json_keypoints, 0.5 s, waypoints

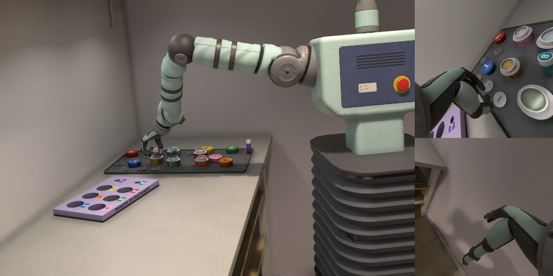R 379 -136 163, 0 0 -100, 100 0 0, 81, tips 13 -10 103, 18 89 104, 3 90 105. L 316 673 51, 0 0 -100, -44 -90 0, 5, tips 15 -27 90, 15 -52 91, 6 -36 63. Base. Camera -1373 551 544, 97 -4 -25, -7 -99 -8
{"right": {"points": [379.3, -135.9, 282.9, 328.8, -135.8, 163.0, 429.4, -135.9, 162.8], "thumb": [12.7, -10.4, 103.3], "index": [17.8, 89.0, 104.3], "middle": [3.4, 89.6, 105.3]}, "left": {"points": [315.8, 673.0, 171.3, 310.0, 662.1, 51.3, 321.0, 684.3, 51.3], "thumb": [14.7, -26.8, 90.2], "index": [15.2, -52.4, 91.1], "middle": [5.5, -36.2, 62.6]}, "base": [0.0, 0.0, 0.000]}

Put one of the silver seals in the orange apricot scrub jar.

{"right": {"points": [378.9, -136.4, 283.3, 328.3, -136.1, 163.4, 428.9, -136.2, 163.1], "thumb": [12.6, -10.3, 103.3]}, "left": {"points": [316.0, 674.2, 126.9, 310.2, 662.4, 6.9, 320.5, 685.2, 6.8], "thumb": [14.3, -26.2, 91.0], "index": [15.1, -52.5, 91.2], "middle": [5.7, -36.3, 62.0]}}
